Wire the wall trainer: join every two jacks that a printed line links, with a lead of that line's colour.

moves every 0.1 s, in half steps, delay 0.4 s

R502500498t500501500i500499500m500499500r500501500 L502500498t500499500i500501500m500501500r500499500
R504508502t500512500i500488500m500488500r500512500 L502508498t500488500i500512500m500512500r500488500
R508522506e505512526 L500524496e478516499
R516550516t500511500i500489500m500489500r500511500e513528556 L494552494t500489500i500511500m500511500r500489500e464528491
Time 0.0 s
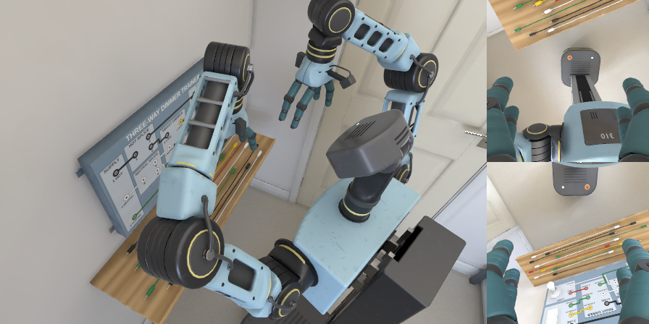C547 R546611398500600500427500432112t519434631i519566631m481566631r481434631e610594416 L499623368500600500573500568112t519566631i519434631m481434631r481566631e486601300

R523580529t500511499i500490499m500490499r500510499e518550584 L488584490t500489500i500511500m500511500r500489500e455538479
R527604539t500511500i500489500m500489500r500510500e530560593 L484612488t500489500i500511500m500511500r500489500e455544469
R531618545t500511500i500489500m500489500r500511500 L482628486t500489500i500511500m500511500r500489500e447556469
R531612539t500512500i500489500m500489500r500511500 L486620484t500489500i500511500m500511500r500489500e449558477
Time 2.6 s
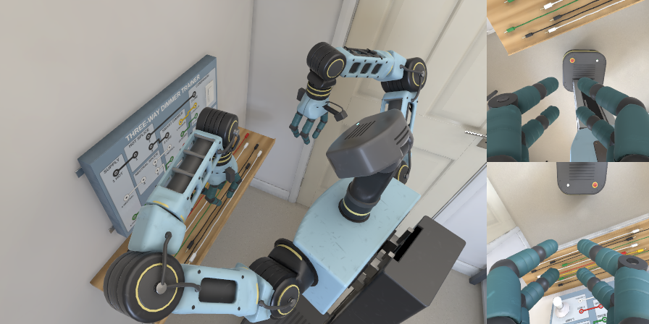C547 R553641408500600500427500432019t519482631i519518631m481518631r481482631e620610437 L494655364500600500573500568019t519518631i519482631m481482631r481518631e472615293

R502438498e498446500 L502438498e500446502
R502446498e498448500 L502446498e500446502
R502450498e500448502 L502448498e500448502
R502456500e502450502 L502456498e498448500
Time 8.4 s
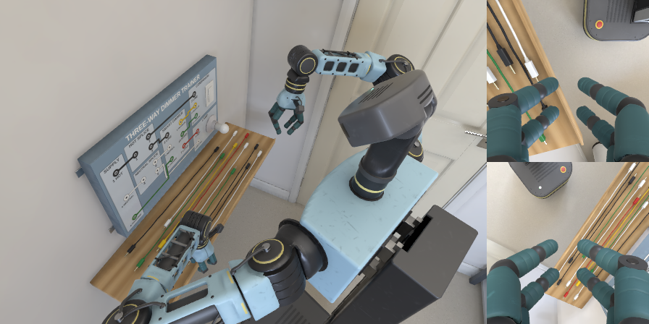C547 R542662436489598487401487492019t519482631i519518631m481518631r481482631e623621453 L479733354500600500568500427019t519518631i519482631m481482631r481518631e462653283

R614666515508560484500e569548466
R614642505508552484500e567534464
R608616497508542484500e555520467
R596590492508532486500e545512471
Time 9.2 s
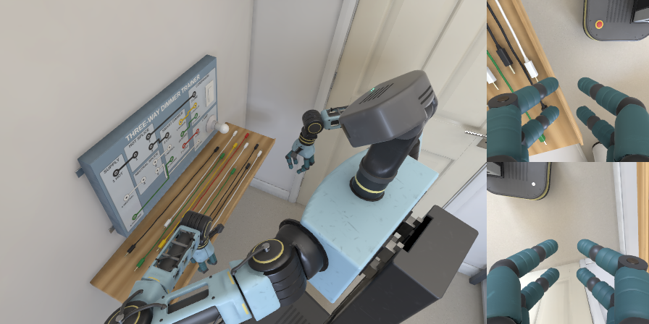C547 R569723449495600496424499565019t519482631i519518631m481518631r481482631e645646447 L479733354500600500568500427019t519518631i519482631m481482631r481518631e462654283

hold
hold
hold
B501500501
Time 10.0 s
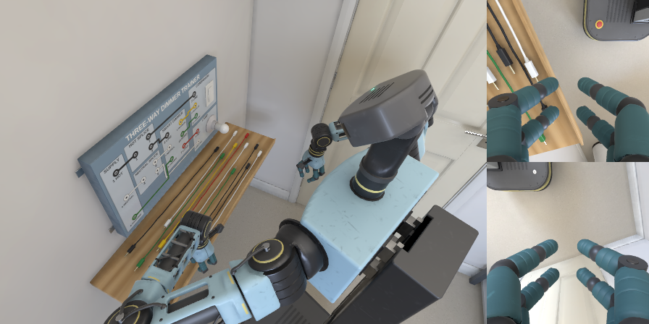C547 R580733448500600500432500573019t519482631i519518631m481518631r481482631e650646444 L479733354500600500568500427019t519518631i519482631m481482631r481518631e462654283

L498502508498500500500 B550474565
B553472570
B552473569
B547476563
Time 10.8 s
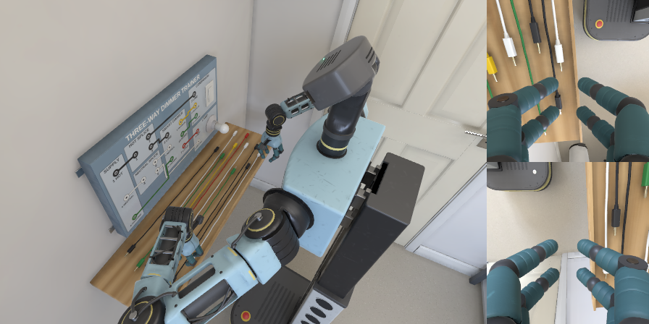C547 R533733478500600500413500549019t519482631i519518631m481518631r481482631e602646494 L465733358500600500587500450019t519518631i519482631m481482631r481518631e470654285

hold
hold
hold
hold
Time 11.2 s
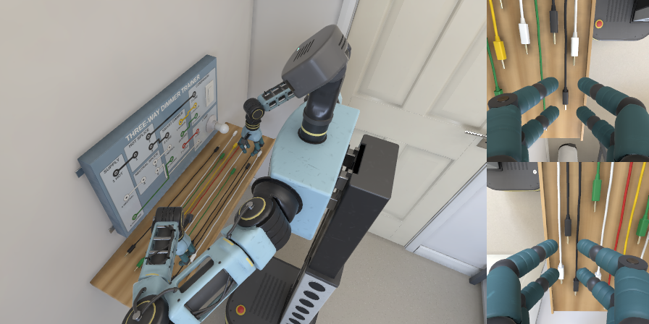C547 R521733482500600500410500543019t519482631i519518631m481518631r481482631e588646503 L461733358500600500590500457019t519518631i519482631m481482631r481518631e472654285

hold
hold
hold
hold
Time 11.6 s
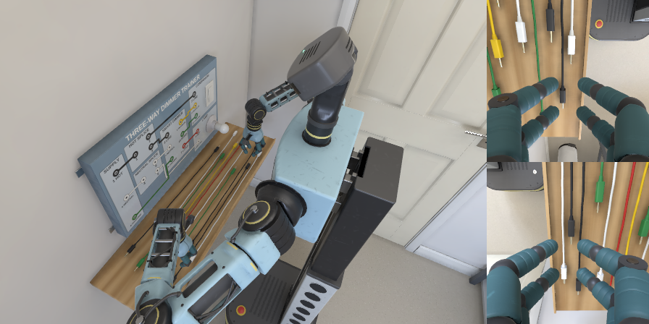C547 R521733482500600500410500543019t519482631i519518631m481518631r481482631e588646503 L462733357500600500590500457019t519518631i519482631m481482631r481518631e471654285

hold
hold
R500500502 L500500502
R500504510 L500504510
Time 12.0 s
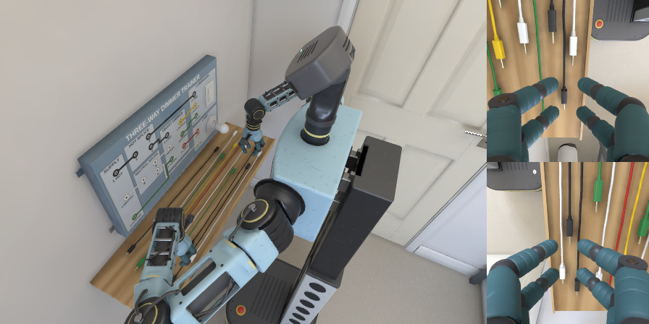C547 R521733482500600500410500543019t519482631i519518631m481518631r481482631e588646503 L462733357500600500590500457019t519518631i519482631m481482631r481518631e472654285

R495512522 L497512524
R491524544 L491524552
R484536566 L486536576
R478544583 L482544598
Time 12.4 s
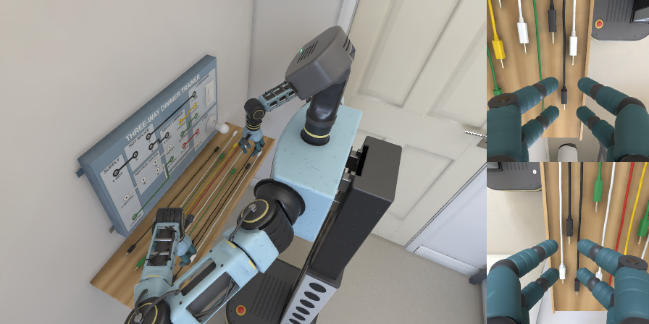C547 R521733482500600500410500543019t519482631i519518631m481518631r481482631e588646503 L462733358500600500590500457019t519518631i519482631m481482631r481518631e471654285

R478548589 L479546604
R478544585 L481544600
R482538576 L484538588
R487528558 L490530566
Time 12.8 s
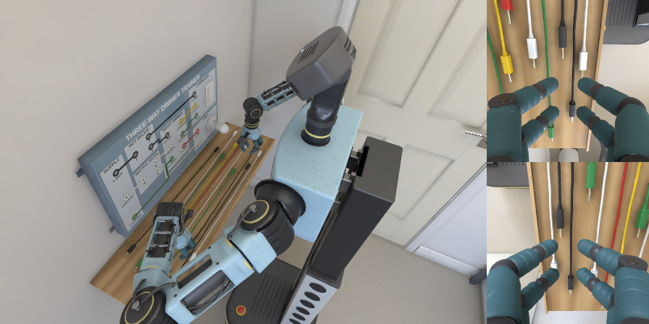C547 R519738492500600500410501543019t519482631i519518631m481518631r481482631e586648503 L459738368501600500590499457019t519518631i519482631m481482631r481518631e466661296

R491518540 L493520546
R495510520 L497510524
hold
hold
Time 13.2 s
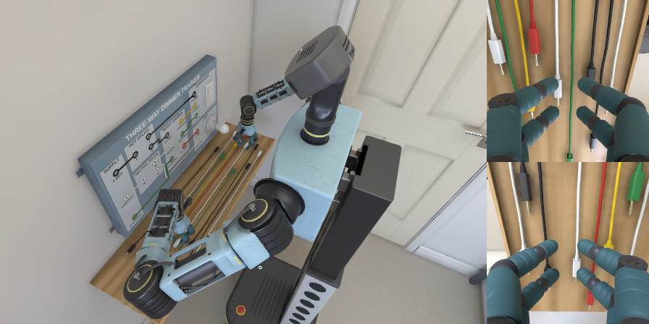C547 R515745505501600499410501543019t519482631i519518631m481518631r481482631e581651504 L456745384501600499590499457019t519518631i519482631m481482631r481518631e462668311

hold
hold
hold
R500498496 L500500496
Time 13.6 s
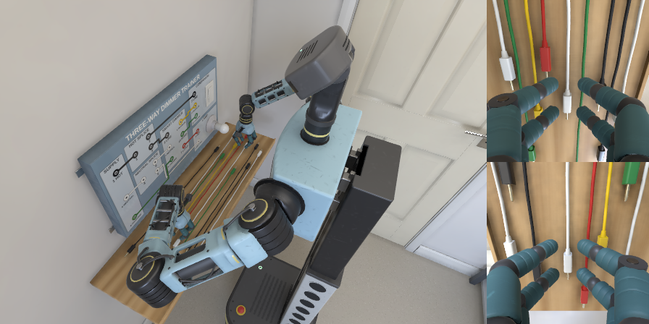C547 R515747508500600500410500543019t519482631i519518631m481518631r481482631e580652504 L456746387500600500590500457019t519518631i519482631m481482631r481518631e462669314

hold
L500500496
hold
R500498498
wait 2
R502520496496502502500 L498516496504502498500t500497499i500505499m500504499r500496499
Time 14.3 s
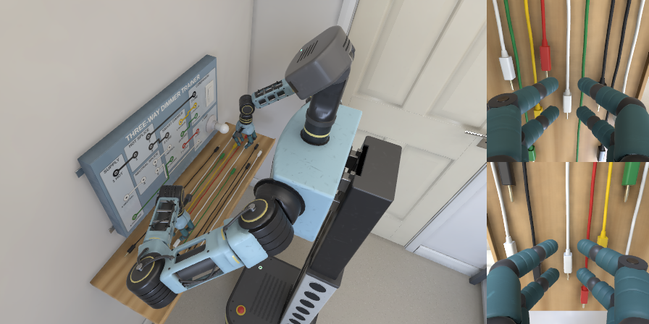C547 R514747508500600500410500543019t519482631i519518631m481518631r481482631e580652504 L456747387500600500590500457019t519518631i519482631m481482631r481518631e462669314

R504538496494502504500 L494530494506502496500t500489496i500516494m500515494r500485494
R504550496 L494538494t500495499i500507498m500506498r500494498
R502544496 L496534496504500498500t500489496i500516493m500516493r500484493e502506502
R502528496 L498522498t500505502i500492503m500493503r500506503
L496510500r500508504
R502502498500500500500 Li500490504
Lm500496502r500509504
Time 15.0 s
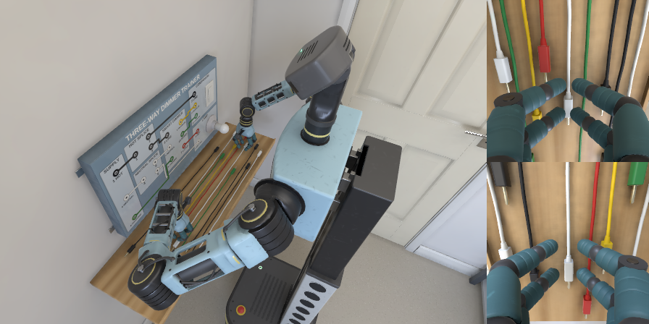C547 R515751507499600497410500544019t519482631i519518631m481518631r481482631e579654503 L455750387502600502590499456002t519511629i519492628m481491628r481509628e463671313

L498510500502500500500r500507503
L500510498504500500500
L500514498
L500514498
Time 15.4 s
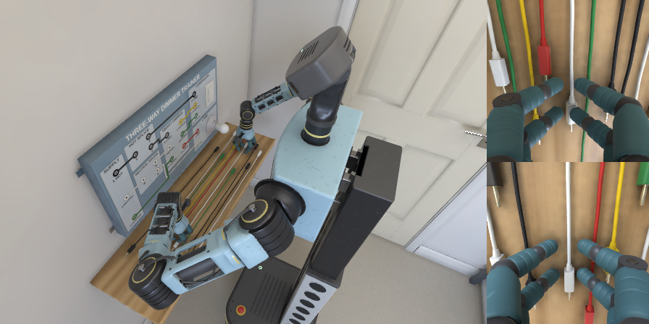C547 R515755507498600497410500544019t519482631i519518631m481518631r481483631e578656503 L454753387502600503590500456013t519515631i519486631m481485630r481513630e463671314

Lr500499501
R502502500 Lr500497500
Lr500496499
Rr500499501 Lr500496499
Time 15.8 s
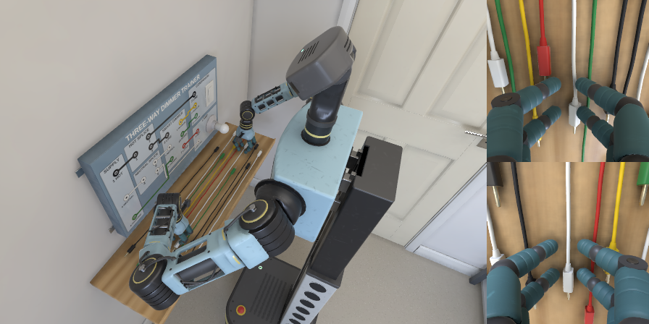C547 R515755507498600497410500544019t519482631i519518631m481518631r481483631e578656503 L455754387502600504590500456014t519515631i519485631m481485631r481519632e463671314

Lr500495499
L500504500
Rt500505500i500495500m500495500r500504500 Lt500496501i500505500m500505500r500494500
Rr500505500 Lt500496500
Rt500505500i500495500 Lt500495500i500505500m500505500r500495500
Rt500505500i500495500m500495500r500505500 Lt500494500i500505500m500505500r500494500
Rt500505500i500495500m500495500r500505500 Li500505500m500501500r500499500
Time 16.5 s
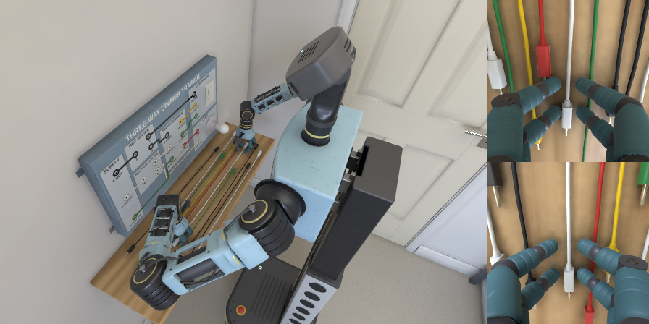C547 R515755507499600497410500544019t519482631i519518631m481518631r481482631e578656503 L454755387502600504590500456014t519515631i519485631m481485631r481517631e463672314

Rt500505500i500495500m500495500r500505500 Lt500495500i500505500
Rt500505500i500495500m500501500r500501500 Lt500494500i500505500r500499499
Rt500505500i500495500m500501500 Lt500494500i500506500
Rt500503499i500495498m500493498r500507498 Lt500494499i500507499
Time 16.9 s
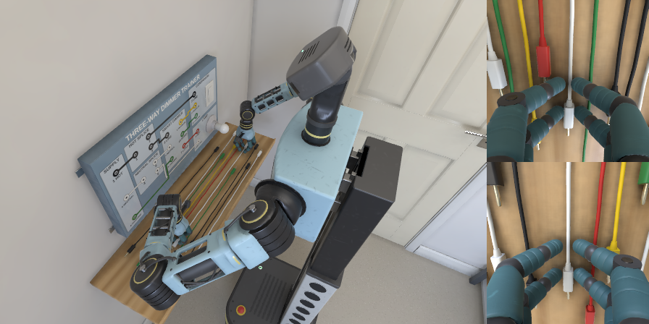C547 R515755507499600497410500544008t519488631i519512631m481514631r481486631e578656503 L454755387502600504590500456004t519510631i519490631m481489632r481515632e463671314

Rt500507496i500488494m500485494r500515494 Lt500494497i500508496m500507498r500493498
Rt500512493i500481489m500478490r500522490 Lt500489494i500516492m500514494r500485495
R500502498i500481490m500478490r500523490 Lt500485491i500522487m500521490r500478491
Rt500512494m500479490r500522490 Lt500484492i500523487m500521490
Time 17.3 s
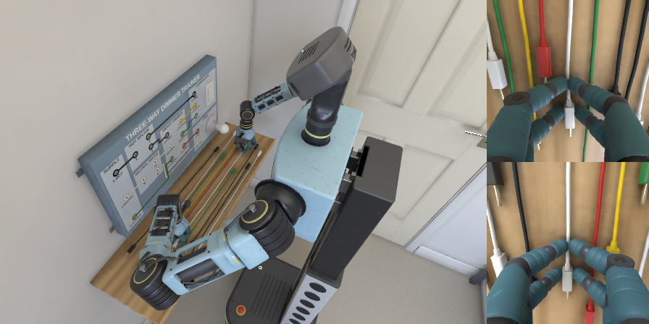C547 R515755507499600497410500544000t519494632i519508632m481513631r481486631e578656503 L454755387502600504590500456000t519506633i519493633m481489631r481515631e463672314

Lt500485492r500479491
hold
hold
hold
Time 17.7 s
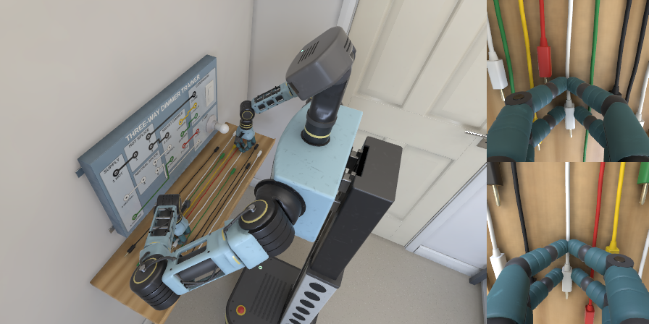C547 R515755507499600497410500544000t519495630i519506631m481510631r481488631e578656503 L454755387502600504590500456000t519504632i519493632m481491631r481514631e463672314

hold
R500498498 L500498498
R500490498 L500490498
R500480498 L500480498
R502466498 L502468498
R502466498 L502468498
R502476498 L502478498
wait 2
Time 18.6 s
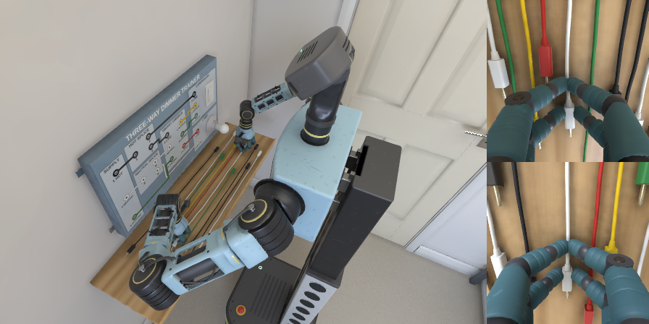C547 R514754507499600497410500544000t519495630i519506631m481510631r481488631e578655503 L454754387502600504590500456000t519504632i519494632m481491631r481513631e463671313

hold
hold
hold
hold
